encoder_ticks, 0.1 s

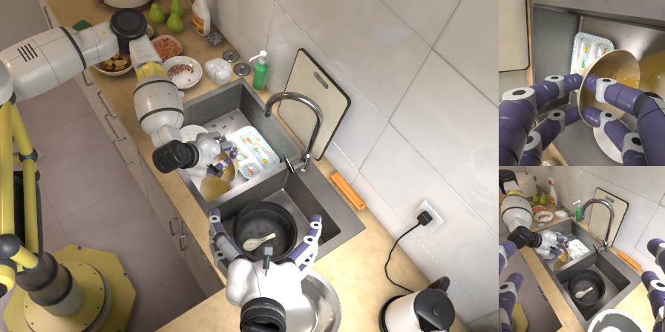R joints 70 45 -16 97 106 -91 69, 712 -316 684, 31 84 -45, 95 -32 6, 202, tips 29 -117 235, 29 116 235, -29 116 235, -29 -116 235. L joints 92 24 -101 112 -132 102 -62, 760 184 219, 62 35 -70, -60 -35 -72, 0, tips 29 13 234, 29 -10 233, -29 -11 234, -29 14 234. Torso joints 537. Camera 489 -673 1648, 21 47 -86, 96 -27 9
2850,2557,1862,3152,3254,1011,2831,202,29,-117,235,29,116,235,-29,116,235,-29,-116,235,3100,2317,896,3326,543,3208,1345,0,29,13,234,29,-10,233,-29,-11,234,-29,14,234,537

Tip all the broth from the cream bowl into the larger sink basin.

2844,2558,1863,3156,3253,1014,2829,202,29,-117,235,29,116,235,-29,116,235,-29,-116,235,3132,2297,827,3366,503,3203,1395,0,29,-14,221,29,26,213,-29,29,212,-29,-25,213,541
